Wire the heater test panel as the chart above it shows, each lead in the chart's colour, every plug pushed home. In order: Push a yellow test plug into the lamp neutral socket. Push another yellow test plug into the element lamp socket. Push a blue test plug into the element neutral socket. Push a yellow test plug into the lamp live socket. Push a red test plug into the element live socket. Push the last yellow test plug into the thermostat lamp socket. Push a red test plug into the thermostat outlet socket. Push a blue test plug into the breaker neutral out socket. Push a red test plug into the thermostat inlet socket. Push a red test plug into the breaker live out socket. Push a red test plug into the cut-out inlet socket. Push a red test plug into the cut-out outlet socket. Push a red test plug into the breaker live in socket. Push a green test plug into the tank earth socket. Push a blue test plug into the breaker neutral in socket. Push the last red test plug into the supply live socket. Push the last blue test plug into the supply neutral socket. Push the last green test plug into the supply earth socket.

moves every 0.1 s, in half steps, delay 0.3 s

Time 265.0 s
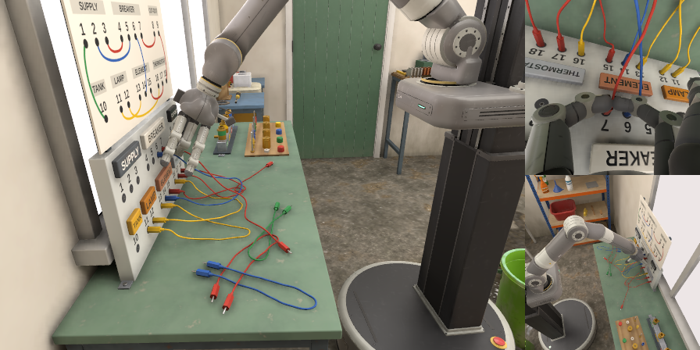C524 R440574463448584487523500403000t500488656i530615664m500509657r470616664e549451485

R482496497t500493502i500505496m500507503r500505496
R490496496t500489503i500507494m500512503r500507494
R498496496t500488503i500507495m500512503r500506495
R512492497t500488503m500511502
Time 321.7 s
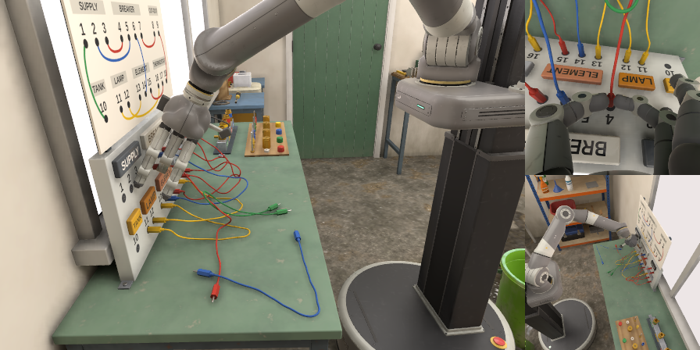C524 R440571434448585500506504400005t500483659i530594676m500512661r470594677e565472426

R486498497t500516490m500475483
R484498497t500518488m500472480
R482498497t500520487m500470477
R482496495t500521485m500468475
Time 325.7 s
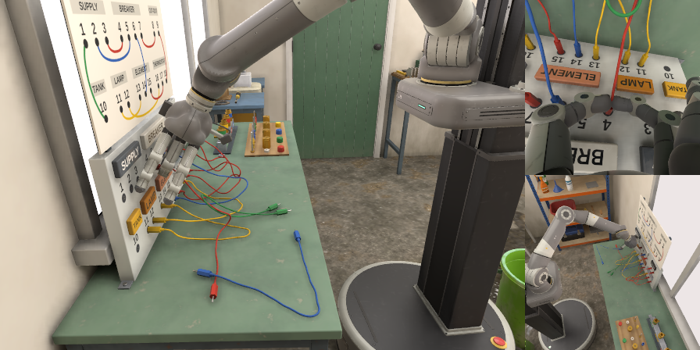C524 R440574433445584498509504401000t500487656i530613666m500508657r470613666e565472427

R500496500t500489503i500508493m500512502
R512490501t500489504m500508501r500504496
R524484503t500491503i500502498m500503500
R534472502t500497501
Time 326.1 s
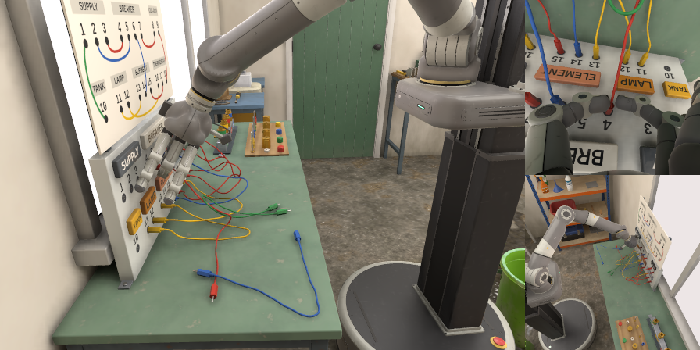C524 R440574433445584498509504401013t500482656i530623659m500518660r470623659e565471427

R538460500500498500500t500501500
R538452500500492500500
R540452500500482498500
R542460500500468498500
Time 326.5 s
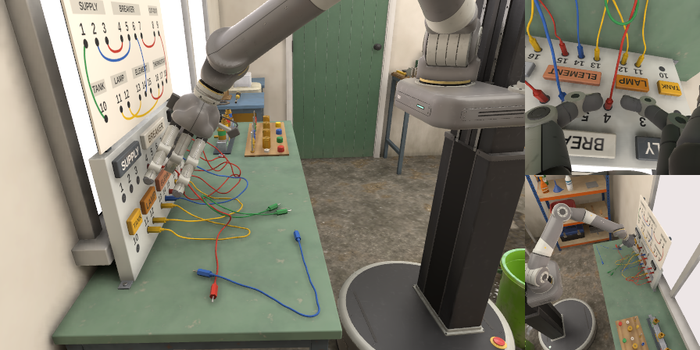C524 R446568433445583498510504401023t500475658i530624657m500521660r470624657e571464427

R544468498498458498500
R544476500498450498500
R542480498498442498500
R542482496498438498500
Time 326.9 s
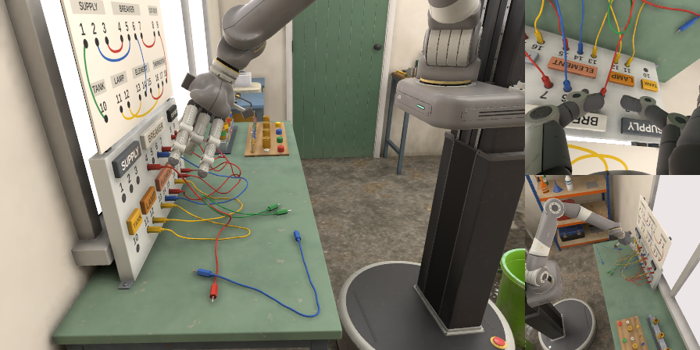C524 R456559432447584485532504405022t500476658i530624657m500521660r470624657e576449438

R542484496498440496500
R542484496498440496500
R542486496498438496500
R542486498498438496500
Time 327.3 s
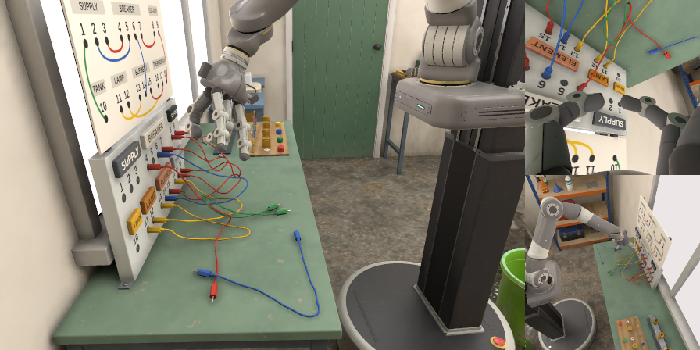C524 R466555431460584464570503429022t500476658i530624657m500521660r470624657e574439453

R542492500498440496500
R546502500498440498500
R548514502500438498500
R550526506500438496500
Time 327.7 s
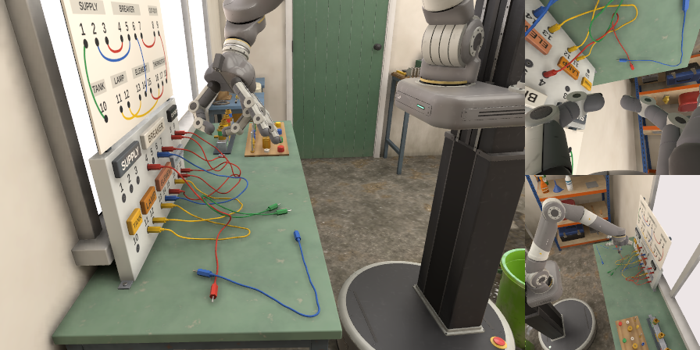C524 R476552430482584449595501468022t500476658i530624657m500521660r470624657e571438461

R552536508500440496500
R554542508500440496500
R554540506500440496500
R554542506502440498500
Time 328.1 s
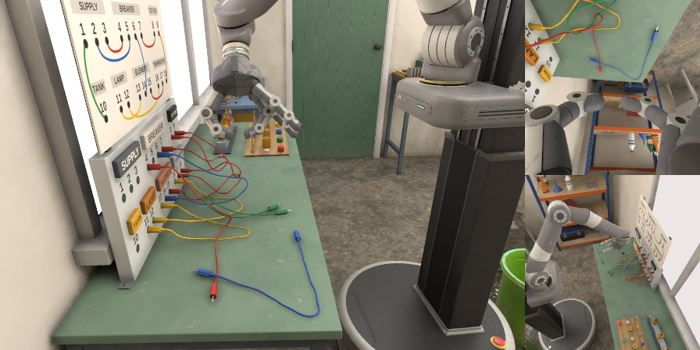C524 R488557430508585447599500514022t500476658i530624657m500521660r470624657e564442463

R556542508502440498500
R556542506502440498500
R554542506502440498500
R550540512502440498500
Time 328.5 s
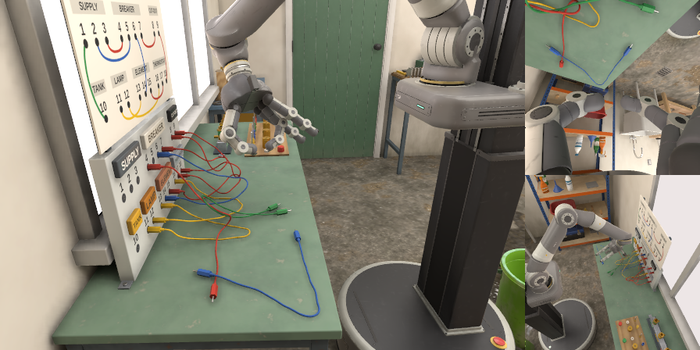C524 R501566432532585457582498557022t500476658i530624657m500521660r470624657e558448461

R539538520502442498500
R522536535504444498500
R506536550506448498500
R490540556506458500500
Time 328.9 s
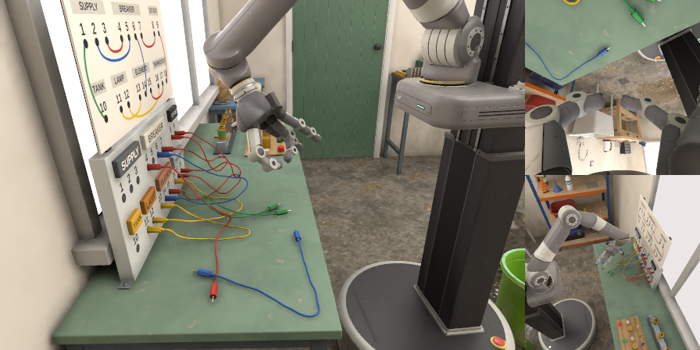C524 R512575435548585477548497588022t500476658i530624657m500521660r470624657e555454456

R478546551504470500500
R476556537502480500500
R481566519502490500500
R488564507
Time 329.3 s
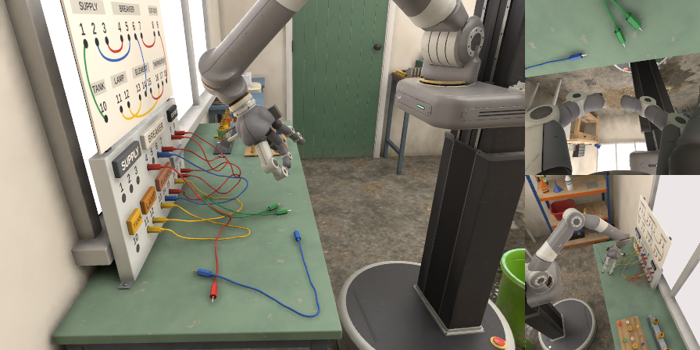C524 R510584447553585497516494598022t500476658i530624657m500521660r470624657e550463453

R490554502
R492538500
R494526500
hold
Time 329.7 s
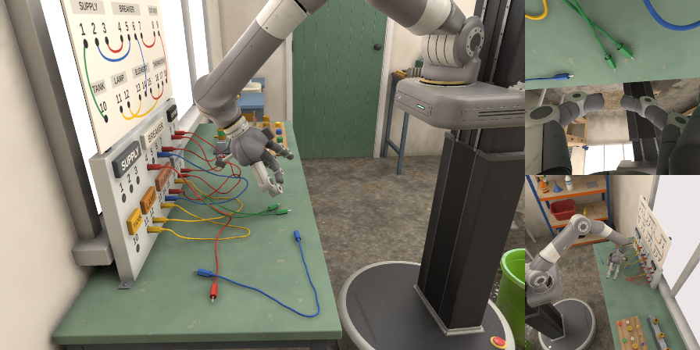C524 R507597450554584500512493599022t500476658i530624657m500521660r470624657e544474452

R500502500
hold
hold
R504518500500498500500
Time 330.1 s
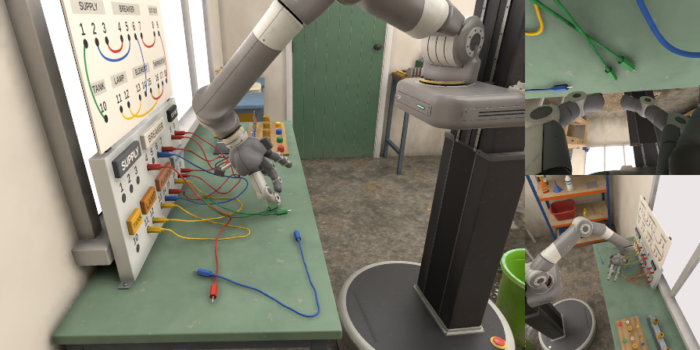C524 R506601450554584500512493599022t500476658i530624657m500521660r470624657e543476452

R510538502502496500500
R512552505502496500500
R510552502500496500500
R506540502
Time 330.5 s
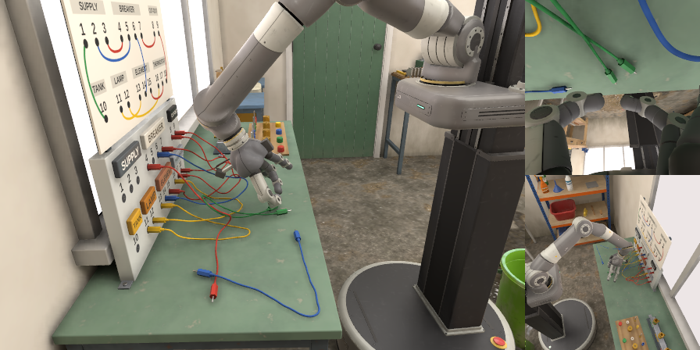C524 R507605450554584501510492599022t500476658i530624657m500521660r470624657e542479451

R502526500
R500512500
R500504500502500502500i500499501
Rt500504500i500500501m500495500
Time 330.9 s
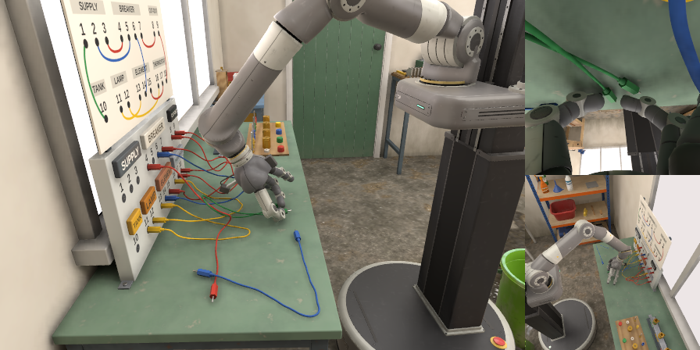C524 R509614450554584502508492599021t500477658i530625657m500521660r470624657e540485449

hold
R500504502m500495500
Rt500503501m500495500
Rm500495500
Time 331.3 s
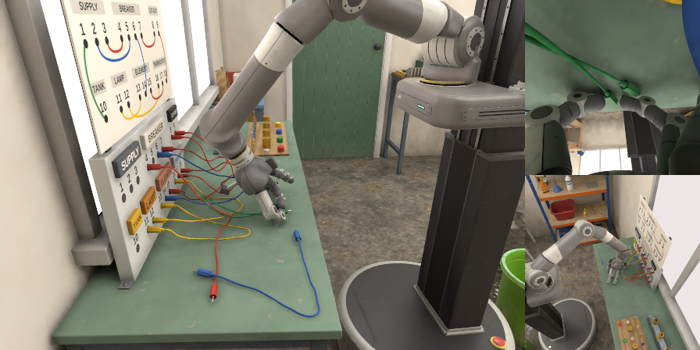C524 R509614450553585502508492599016t500479657i530625656m500518660r470624657e541484449

Rt500503501m500495500
Rt500503501m500500499
Rt500501499i500498502m500496497r500499502
R502502500500502498500i500495504m500495497r500496504
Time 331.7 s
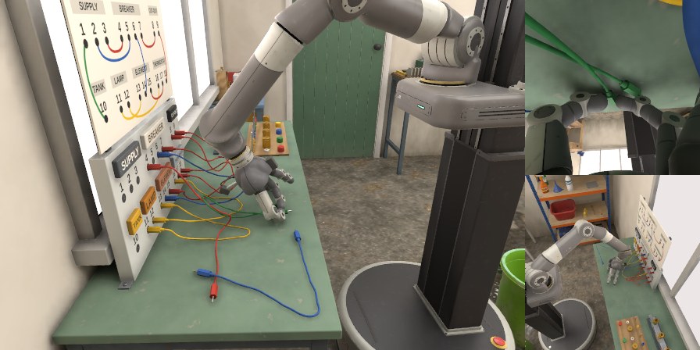C524 R509614450553585502508492599009t500481657i530625657m500514660r470624657e541484449

R500498496500504498500t500501499i500494505m500494498r500494505
R501496488500508500500m500496499r500493506
R501496478498512500500t500503499i500492506m500496499r500494505
R501498474498516500500t500504498i500492506m500495498r500493505
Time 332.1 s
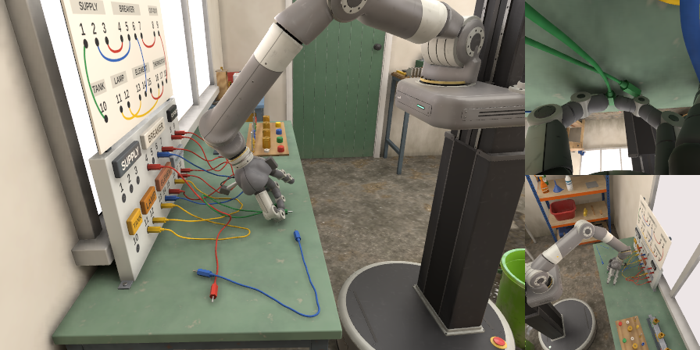C524 R509614450554584502509492599007t500482657i530623658m500512659r470621660e541485449

R499500474498516500500t500505498i500492506m500494498
R501504476498514500500t500505498i500492506m500493497r500495503
R501506482498510500500t500506497m500492496r500494504
R501508488498508500500t500503499i500497502m500496498r500498501
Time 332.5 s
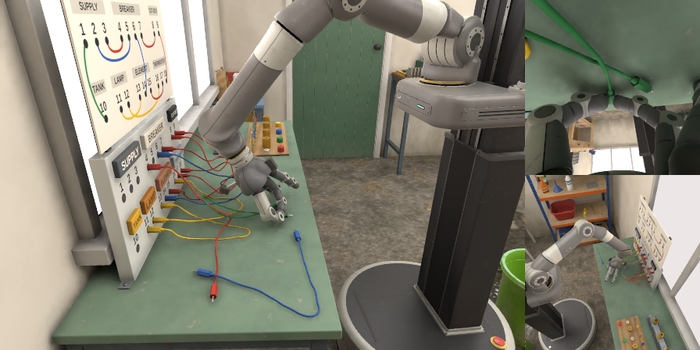C524 R509613445553585496520492598005t500482657i530619662m500511659r470613666e541484449

R500508492496504500500t500499500i500501499m500499500r500502499
Rt500498500m500501500
Rt500496500m500502500
Rt500495500m500504500
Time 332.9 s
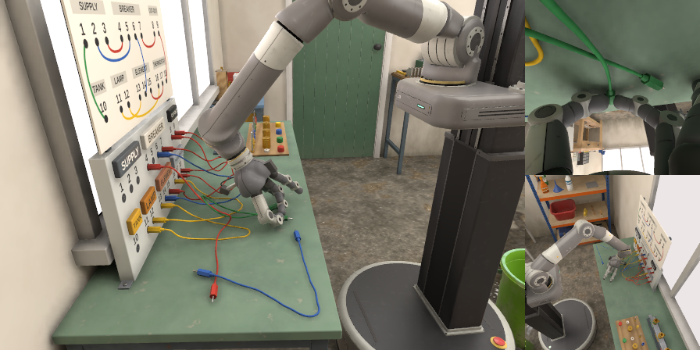C524 R508613442553585494525491596006t500483657i530620661m500512660r470610668e541484449

Rt500494500i500499501m500509500r500503497
Rt500496500i500500501r500507494
Rr500509493
Rt500498501i500501499r500508494
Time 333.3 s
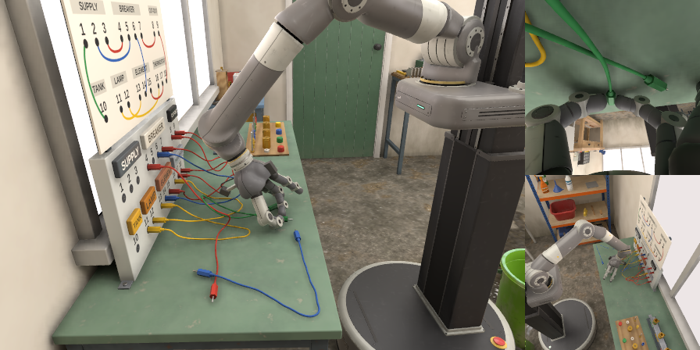C524 R508614442553585494525492596014t500478657i530622659m500516660r470613666e541484449

R502502502i500501499r500506496
R496502502498494500500
R484500503498482500500i500501499r500501499
R480500503498482500500
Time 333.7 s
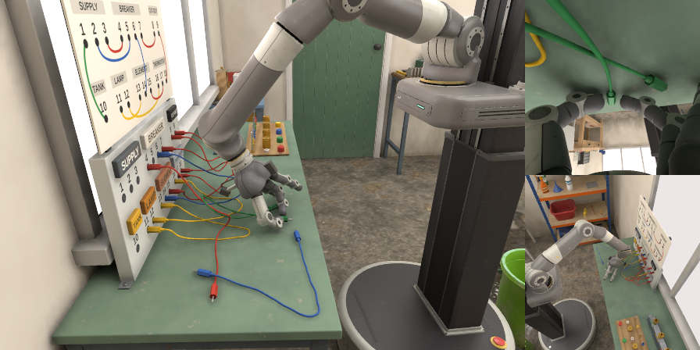C524 R508614442553585493525492596021t500476657i530624658m500521660r470623658e541484449

R490500502500490500500t500499501r500503498
Rt500500501r500504496
Rr500503497
Rt500501500r500501499
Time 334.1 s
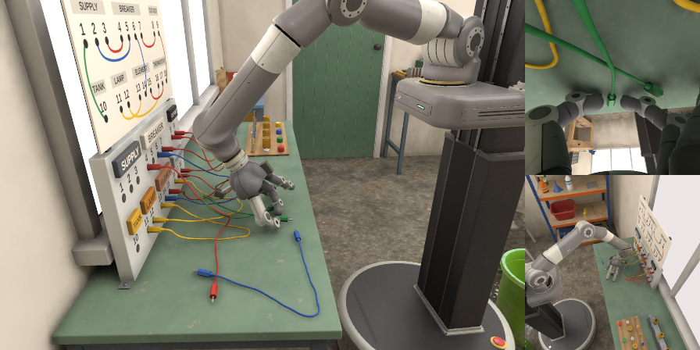C524 R506614442553585498515493599022t500475658i530625656m500521660r470622659e540487448

hold
Rt500501500
R500502502t500501500
R500506502500498500500
Rt500505500m500495500
hold
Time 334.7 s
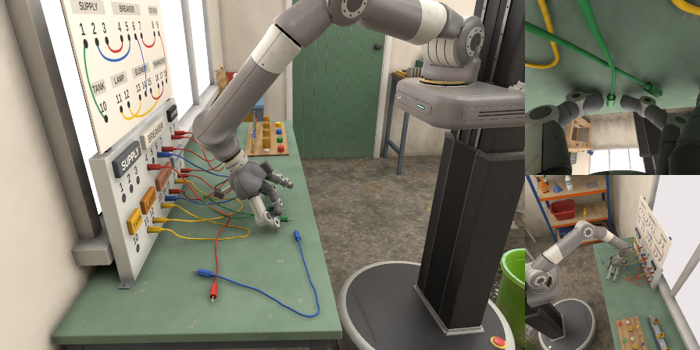C524 R506614442553585498515493599022t500476658i530625657m500521660r470625657e540487448

R500506502
Rt500503500m500495500
Rt500503500m500495500
Rm500495500
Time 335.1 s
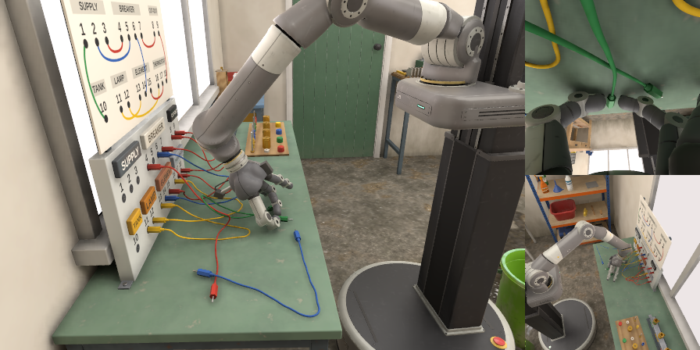C524 R505614442553585499514493599014t500480657i530625656m500517660r470625657e540487448

Rt500503501m500495500
R502504502t500503501m500495500
Rt500502499i500498502m500494497r500499501
Rt500509495i500494506m500483489r500494505
